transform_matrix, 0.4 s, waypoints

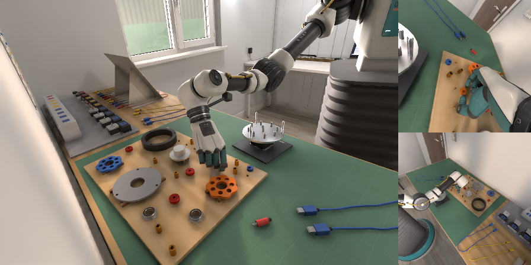R 560 -415 13, 0 0 -100, 65 76 0, 16, tips 17 25 106, 17 69 108, 6 43 75, -10 40 66, -22 39 60. Base. Camera 981 -197 387, -74 -47 -48, -49 87 -9
matrix: -0.757 0.653 -0.003 0.560 0.653 0.757 0.003 -0.415 0.004 0.000 -1.000 0.013; gripper: 0.016; thumb: 0.017 0.025 0.106; index: 0.017 0.069 0.108; middle: 0.006 0.043 0.075; ring: -0.010 0.040 0.066; little: -0.022 0.039 0.060
base: 0.000 0.000 0.000

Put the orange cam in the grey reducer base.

matrix: -0.757 0.654 -0.002 0.560 0.654 0.757 0.002 -0.414 0.003 0.000 -1.000 0.004; gripper: 0.015; middle: 0.006 0.044 0.074; ring: -0.010 0.041 0.066
base: 0.000 0.000 0.001
